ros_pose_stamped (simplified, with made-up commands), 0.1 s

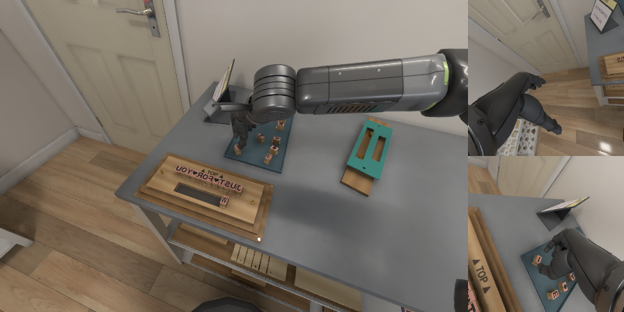R 553 -118 53, 0 0 -100, 100 8 0, 16, tips 15 25 124, 15 69 125, 7 44 74, -10 40 66, -22 39 59. L 385 334 276, 0 0 -100, -100 0 0, 96, tips 15 12 123, 21 -106 124, 4 -106 125, -13 -107 122, -28 -104 102. Base. Head -12 35. Camera 199 -17 403, 64 -17 -75, -20 -98 5
right_pose: {position: {x: 0.5534, y: -0.1183, z: 0.0531}, orientation: {x: -0.679, y: -0.734, z: -0.001, w: 0.001}}
right_gripper: {position: 0.0164}
right_thumb: {thumb_x: 0.0147, thumb_y: 0.0250, thumb_z: 0.1241}
right_index: {index_x: 0.0146, index_y: 0.0690, index_z: 0.1252}
right_middle: {middle_x: 0.0065, middle_y: 0.0439, middle_z: 0.0741}
right_ring: {ring_x: -0.0097, ring_y: 0.0402, ring_z: 0.0660}
right_little: {little_x: -0.0216, little_y: 0.0394, little_z: 0.0591}
left_pose: {position: {x: 0.3850, y: 0.3339, z: 0.2763}, orientation: {x: 0.707, y: -0.707, z: 0.000, w: 0.001}}
left_gripper: {position: 0.0960}
left_thumb: {thumb_x: 0.0150, thumb_y: 0.0120, thumb_z: 0.1231}
left_index: {index_x: 0.0211, index_y: -0.1057, index_z: 0.1242}
left_middle: {middle_x: 0.0040, middle_y: -0.1062, middle_z: 0.1253}
left_ring: {ring_x: -0.0126, ring_y: -0.1069, ring_z: 0.1215}
left_little: {little_x: -0.0281, little_y: -0.1044, little_z: 0.1022}
base: {forward: 0.0000, left: 0.0000, turn_left: 0.000}
head: {pan: -0.205, tilt: 0.613}

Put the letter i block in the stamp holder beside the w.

right_pose: {position: {x: 0.5531, y: -0.1183, z: 0.0481}, orientation: {x: -0.678, y: -0.735, z: -0.001, w: 0.001}}
right_gripper: {position: 0.0162}
right_thumb: {thumb_x: 0.0148, thumb_y: 0.0249, thumb_z: 0.1241}
right_index: {index_x: 0.0144, index_y: 0.0687, index_z: 0.1252}
right_middle: {middle_x: 0.0065, middle_y: 0.0440, middle_z: 0.0743}
right_ring: {ring_x: -0.0098, ring_y: 0.0403, ring_z: 0.0658}
right_little: {little_x: -0.0215, little_y: 0.0395, little_z: 0.0592}
left_pose: {position: {x: 0.3854, y: 0.3340, z: 0.2760}, orientation: {x: 0.707, y: -0.707, z: 0.000, w: 0.002}}
base: {forward: -0.0002, left: -0.0001, turn_left: 0.000}
head: {pan: -0.202, tilt: 0.611}
